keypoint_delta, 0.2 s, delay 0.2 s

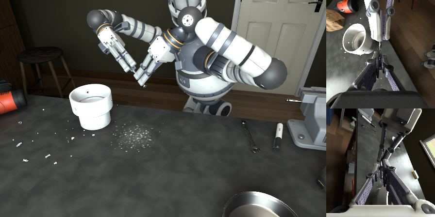R -112 296 729, 56 49 -66, -30 -62 -72, 9. L -68 320 682, -61 79 8, 56 36 75, 5. Camera 460, 0 54 84, 100 0 0

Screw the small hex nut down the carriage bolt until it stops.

R502498499506480491491523510 L500500500497498497503501504
